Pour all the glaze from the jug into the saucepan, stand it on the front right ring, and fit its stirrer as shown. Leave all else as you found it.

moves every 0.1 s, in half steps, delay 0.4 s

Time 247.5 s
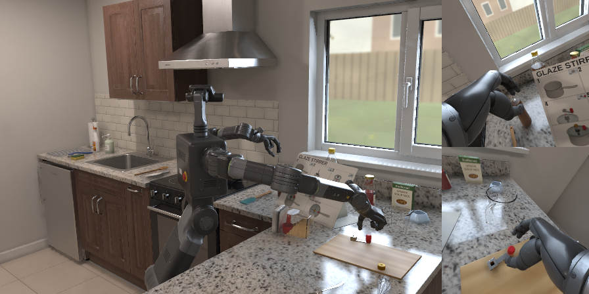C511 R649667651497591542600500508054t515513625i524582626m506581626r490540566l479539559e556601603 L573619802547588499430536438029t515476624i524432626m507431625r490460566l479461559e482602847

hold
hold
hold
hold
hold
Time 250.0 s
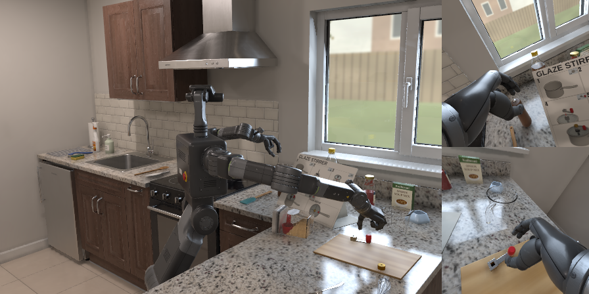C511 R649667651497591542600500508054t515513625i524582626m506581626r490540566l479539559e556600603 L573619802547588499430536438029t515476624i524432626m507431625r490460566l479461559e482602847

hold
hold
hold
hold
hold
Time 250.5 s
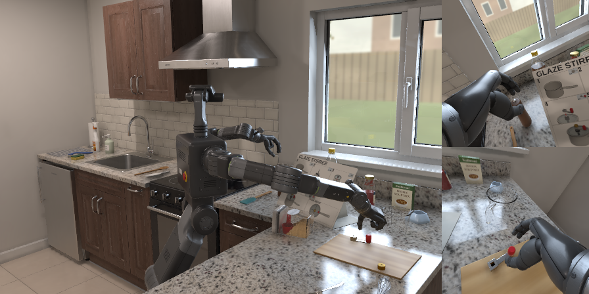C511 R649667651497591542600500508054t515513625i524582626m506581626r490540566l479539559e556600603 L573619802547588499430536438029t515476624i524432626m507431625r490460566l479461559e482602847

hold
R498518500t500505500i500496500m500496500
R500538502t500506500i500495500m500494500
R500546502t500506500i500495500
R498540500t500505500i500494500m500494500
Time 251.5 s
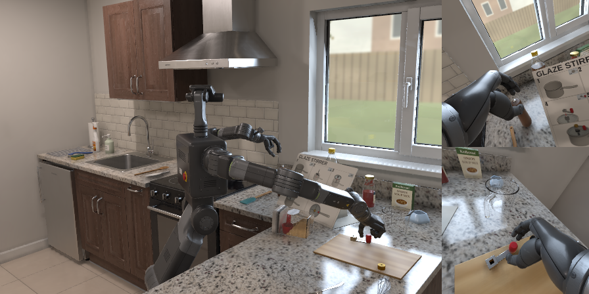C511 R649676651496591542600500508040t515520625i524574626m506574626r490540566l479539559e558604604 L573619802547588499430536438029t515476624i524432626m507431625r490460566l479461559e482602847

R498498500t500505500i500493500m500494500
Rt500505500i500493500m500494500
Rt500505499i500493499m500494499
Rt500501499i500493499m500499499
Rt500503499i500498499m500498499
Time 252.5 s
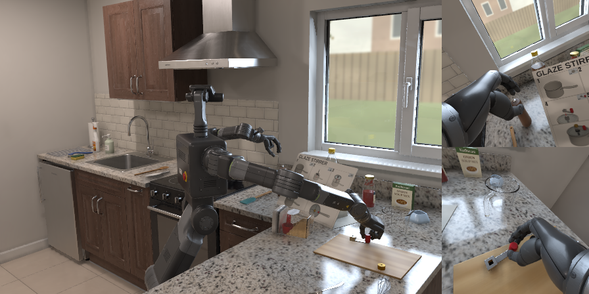C511 R649677652497591542600500508017t515528624i524557626m506561626r490540566l479539559e558605605 L573619802547588499430536438029t515476624i524432626m507431625r490460566l479461559e482602847

Rl501501498
Ri499495498m500494498r500500497l500500498
Rl500500498
Rt501511497r500501497l500500498
Rl500501498
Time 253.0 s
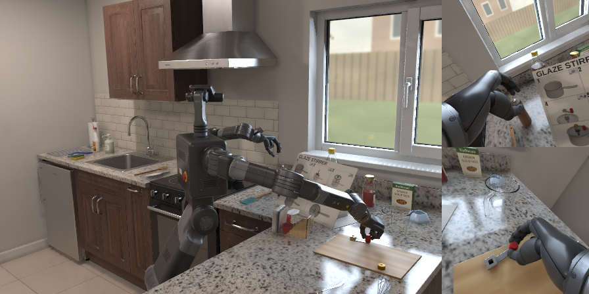C511 R649677652497591542600500508015t515529625i524557626m506561626r490540561l479540555e558605605 L573619802547588499430536438029t515476624i524432626m507431625r490460566l479461559e482602847

hold
Rr499501499l500501499
Rl500501499
Rt501512497r500501499
hold
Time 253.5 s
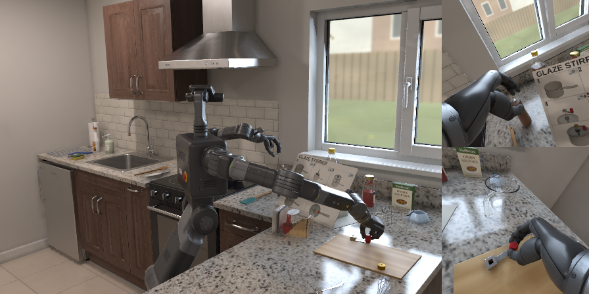C511 R649677652497591542600500508015t515529625i524557625m506561626r490541557l479541552e558605605 L573619802547588499430536438029t515476624i524432626m507431625r490460566l479461559e482602847

Rm499493497r500501499
Ri498495498
hold
Rt501513496
hold
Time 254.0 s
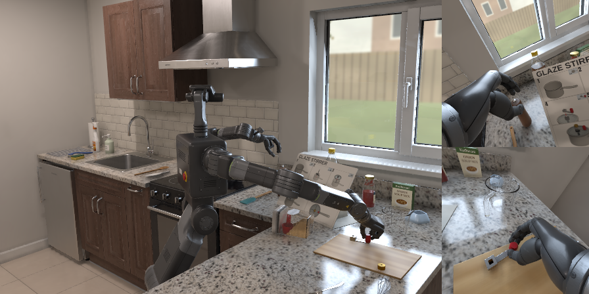C511 R649677652497591542600500508015t515529625i524557625m506561626r490542556l478542551e558605605 L573619802547588499430536438029t515476624i524432626m507431625r490460566l479461559e482602847

hold
R498486500
R496472500
R496454502
R494442504e493470490
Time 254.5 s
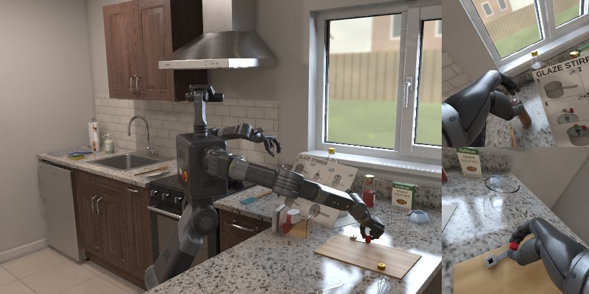C511 R649677652497591542600500508015t515530624i523557625m506560625r490543556l478542551e558605605 L573619802547588499430536438029t515476624i524432626m507431625r490460566l479461559e482602847

R483428517500504500500
R464422538500508500500
R449418557500512500500
R440422567500516500500
R438428569500518502500
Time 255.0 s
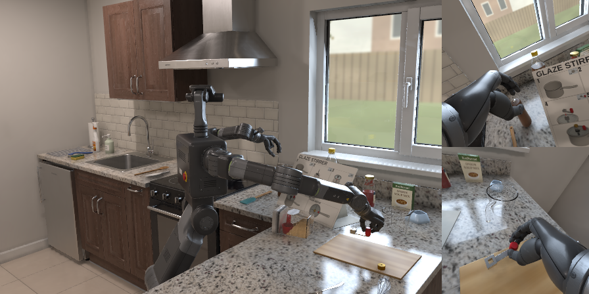C511 R649668652497591542600500508015t515530624i523557625m506560625r490543556l478542551e557601603 L573619802547588499430536438029t515476624i524432626m507431625r490460566l479461559e482602847

R438428571500516502500t500512497
R438428571500516500500
R438428571500516500500e504470508
R438428571500518500500
R438430571500518502500
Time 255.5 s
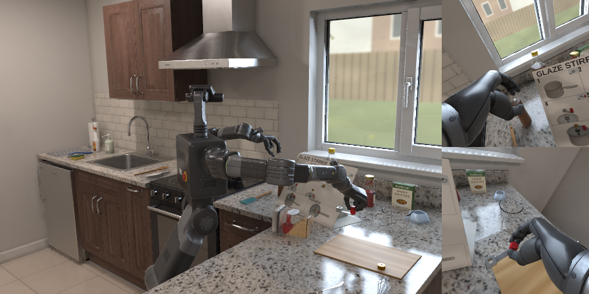C511 R636649667502591542600500495015t515530624i523557625m506560625r490543556l478542551e551592598 L573619802547588499430536438029t515476624i524432626m507431625r490460566l479461559e482602847

R438430571502516502500
R438430571502516502500
R440432569500516502500
R442436565500514502500
R453446554500512500500e523450549
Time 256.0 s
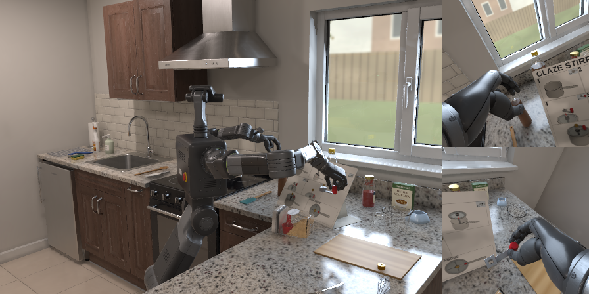C511 R620631685509591541598499480015t515529624i523557625m506560625r490543556l478542551e552585600 L573619802547588499430536438029t515476624i524432626m507431625r490460566l479461559e482602847

R462458540500508500500e516458541
R477476523500504502500e507470524
R489490509500502502500e503488510
R498496500
hold
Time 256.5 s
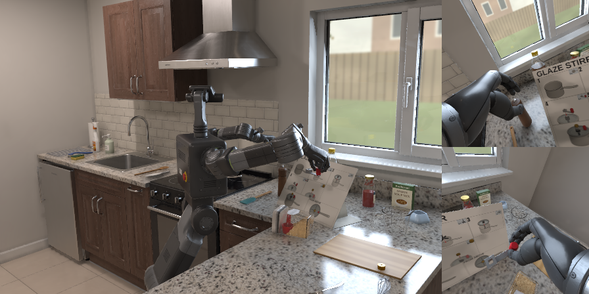C511 R607615700514591540595499467015t515529624i523557625m506560625r490543556l478542551e558574611 L573619802547588499430536438029t515476624i524432626m507431625r490460566l479461559e482602846

hold
hold
hold
hold
hold
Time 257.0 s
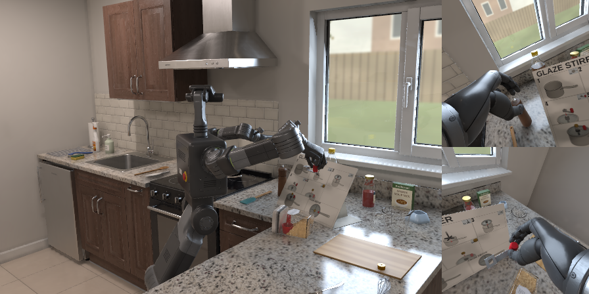C511 R605614703514591539594500466015t515529624i523557625m506560625r490543556l478542551e559570614 L573619802547588499430536438029t515476624i524432626m507431625r490460566l479461559e482602847

hold
hold
hold
hold
B500500497
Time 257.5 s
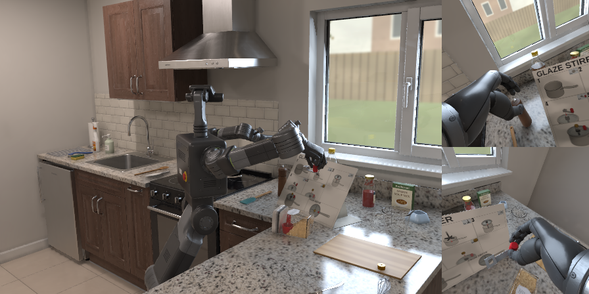C511 R605614703514591539594500466015t515529624i523557625m506560625r490543556l478542551e559570614 L573619802547588499430536438029t515476624i524432626m507431625r490460566l479461559e482602847

B500499491
B499499483
B499498476
B499498470
B499497463
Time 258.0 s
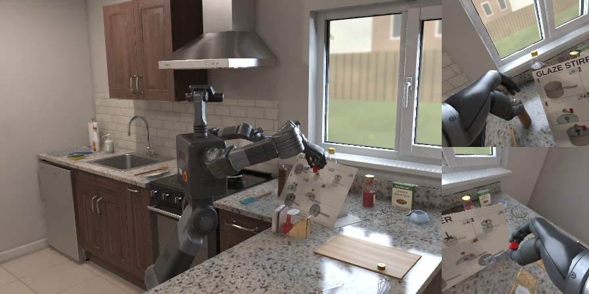C511 R605614702514591539594500466015t515529624i523557625m506560625r490543556l478542551e559570614 L573619801547588498430536438029t515476624i524432626m507431625r490460566l479461559e483602847

B499497456
Rt499513497i500495499m500494498 B498497450
B498497445
B498496440
B498496436
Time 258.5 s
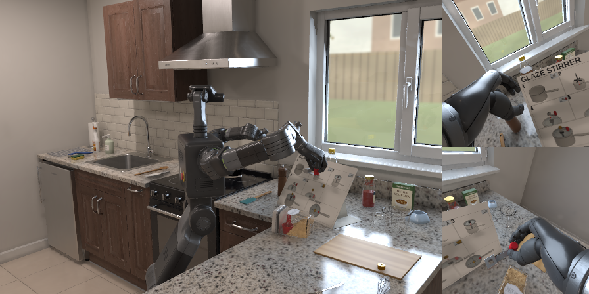C511 R603614687518591538590500456015t515529624i523557625m506560625r490543556l478542551e550570606 L582619790546588493424536446029t515476624i524432626m507431625r490460566l479461559e495602844

R498498498 B498495431
Rt502512496m500492497 B497495426
B497495423
B497495420
B497495416
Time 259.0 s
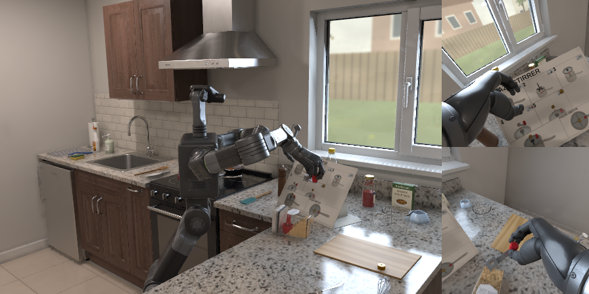C511 R594614659526591533578500438014t513530625i524557626m506561626r490543556l478542551e526570592 L595619764544588484414536463029t515476624i524432626m507431625r490460566l479461559e521602836

B497495416
B497494414
B497494413
B497494412
B497494412
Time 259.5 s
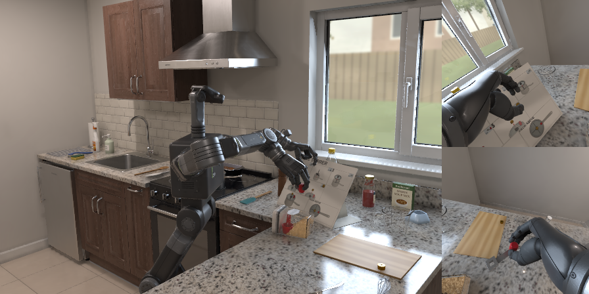C511 R573614625534591524557500418014t514530624i524557626m506561626r490543556l478542551e489570580 L604619725537588472407536490029t515476624i524432626m507431625r490460566l479461559e553602816

B497494413
Rt503512497 B497495415
B497495415
B497495418
B497495422
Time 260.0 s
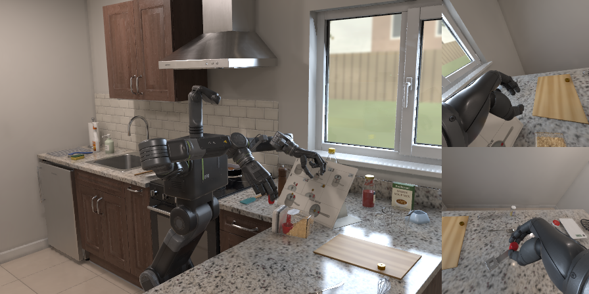C511 R540614596540591512528500404014t514530624i524557626m506561626r490543556l478542551e445570580 L601619681526588461409536519029t515476624i524432626m507431625r490460566l479461559e581602784

B497495425
B498495430
B498496435
B498496439
B498496444
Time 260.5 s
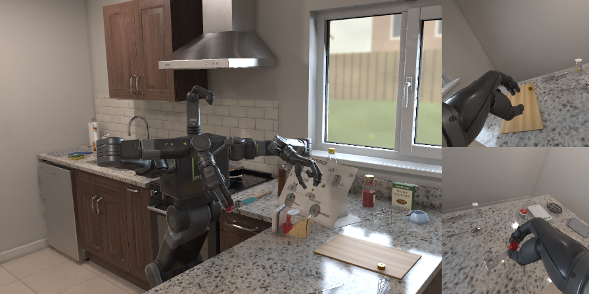C511 R501614580542591500499500400014t515530624i524557626m506560626r490543556l478542551e406570593 L585619643514588455419536546029t515476624i524432626m507431625r490460566l479461559e597602747

B498496449
B498497455
B499498461
B499498468
B499498474
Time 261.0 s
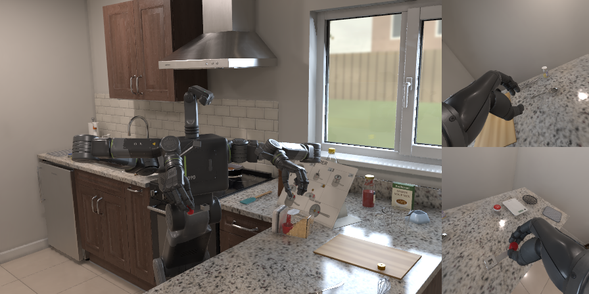C511 R471614576541591490476500403014t515530624i524557626m506560626r490543556l478542551e380570611 L566619619503588453431536563029t515476624i524432626m507431625r490460566l479461559e601602716

B499499481
Rt501513497i498494498m500493497 B500500489
hold
hold
hold
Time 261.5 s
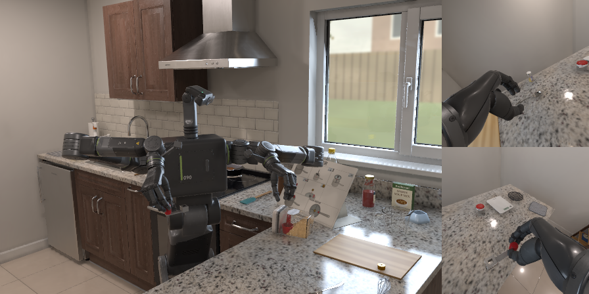C511 R453614577539591485464500407014t515530624i524557626m506560626r490543556l478542551e366570624 L553619607498588453439536571029t515476624i524432626m507431625r490460566l479461559e600602698

hold
hold
hold
hold
hold
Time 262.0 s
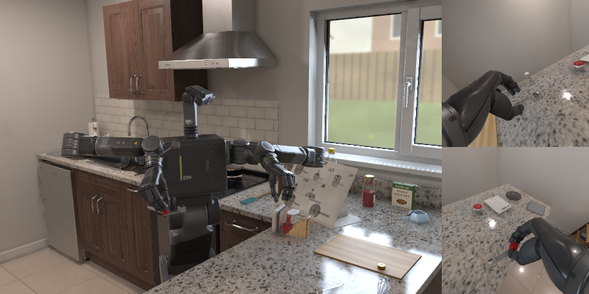C511 R452614577539591485463500407014t515530625i524557626m506560626r490543556l478542551e365570626 L552619606497588453440536572029t515476624i524432626m507431625r490460566l479461559e600602695

hold
hold
hold
hold
hold
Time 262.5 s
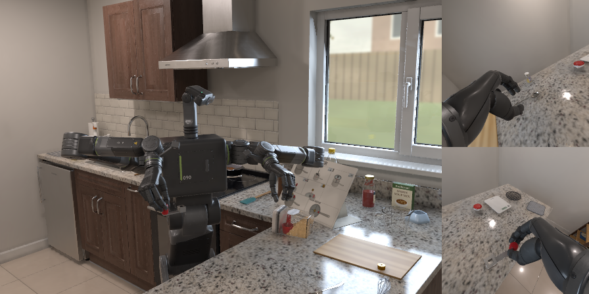C511 R452614577539591485463500407014t515530625i524557626m506560626r490543556l478542551e365570626 L552619606497588453440536572029t515476624i524432626m507431625r490460566l479461559e600602695

hold
hold
hold
hold
hold
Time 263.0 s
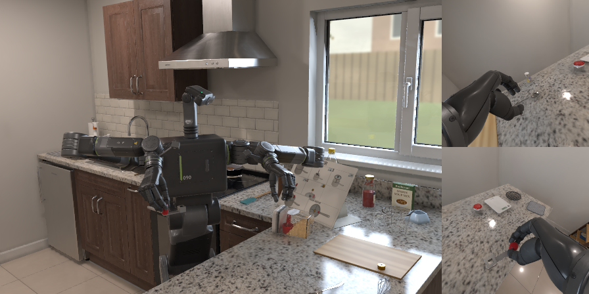C511 R452614577539591485463500407014t515530625i524557626m506560626r490543556l478542551e365570626 L552619606497588453440536572029t515476624i524432626m507431625r490460566l479461559e600602695

hold
hold
hold
Rt500513496
hold
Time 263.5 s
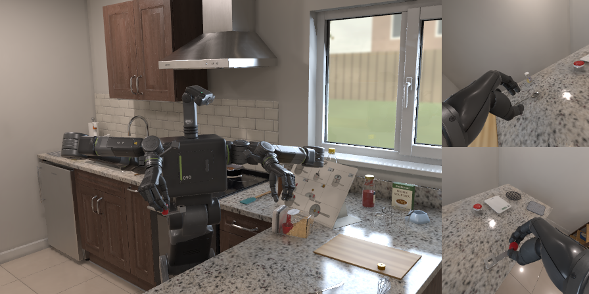C511 R452614577539591485463500407014t515530625i524557626m506560626r490543556l478542551e365570626 L552619606497588453440536572029t515476624i524432626m507431625r490460566l479461559e600602695

hold
hold
hold
hold
hold
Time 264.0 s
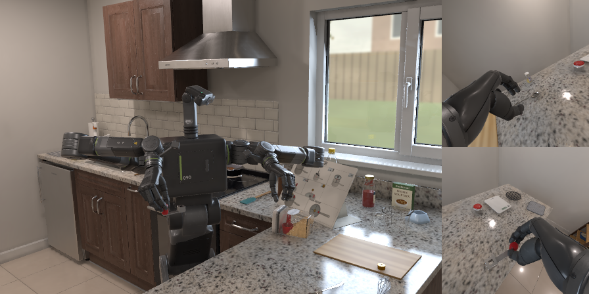C511 R452614577539591485463500407014t515530624i524557626m506561626r490543556l478542551e365570626 L552619606497588453440536572029t515476624i524432626m507431625r490460566l479461559e600602695

hold
hold
hold
hold
hold
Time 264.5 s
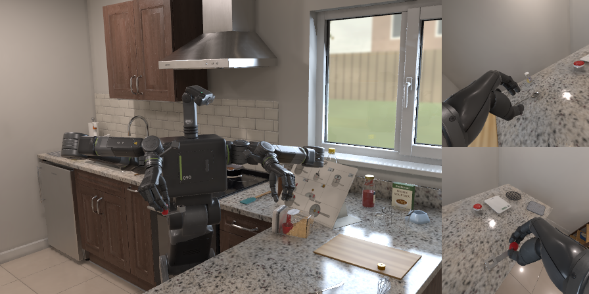C511 R452614577539591485463500407014t514530624i524557626m506561626r490543556l478542551e365570626 L552619606497588453440536572029t515476624i524432626m507431625r490460566l479461559e600602695

hold
hold
hold
hold
hold
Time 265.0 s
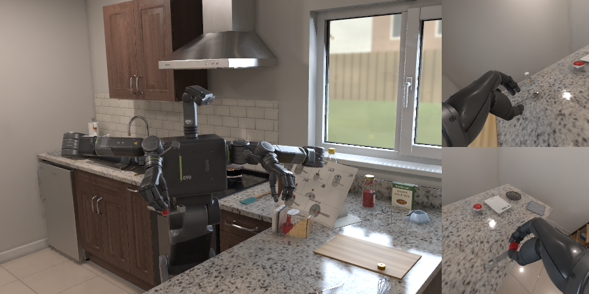C511 R452614577539591485463500407014t514530624i524557626m506561626r490543556l478542551e365570626 L552619606497588453440536572029t515476624i524432626m507431625r490460566l479461559e600602695

hold
hold
hold
hold
hold
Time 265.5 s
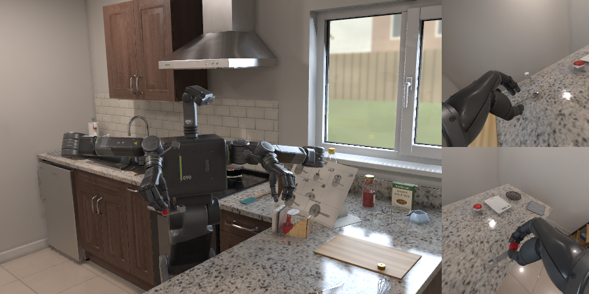C511 R452614577539591485463500407014t514530624i524557626m506561626r490543556l478542551e365570626 L552619606497588453440536572029t515476624i524432626m507431625r490460566l479461559e600602695

L504500502i500499500m500499500
Rt502513497i499495498 L524510499504496500500t500506500i500494500m500494500
L550524495508490502500t500511500i500488500m500488500
L577536492512484503500t500514500i500486500m500486500
L593544491514482503500
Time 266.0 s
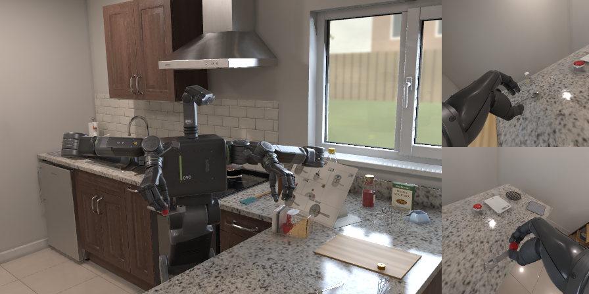C511 R452614577539591485463500407014t514530624i524557626m506561626r490543556l478542551e365570626 L552619606497588453440536572029t515476624i524432626m507431625r490460566l479461559e600602695

L603548489516482503500
L603550489516482505500
L603548489516480505500e501502512
L603548487516480503500e500502502
L603548487516480503500e500502498
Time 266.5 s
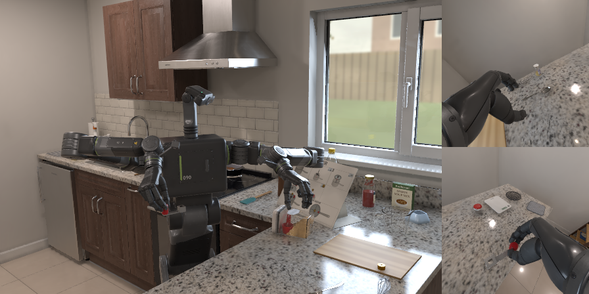C511 R452614577539591485463500407014t515530625i524557626m506560626r490543556l478542551e365570626 L569627605500592461432528568058t515490624i524417626m507416625r490460566l479461559e601603701

L601548487516480503500
L603546487514480503500
L603548487516480501500
L603550489516480501500
L601550489516480503500
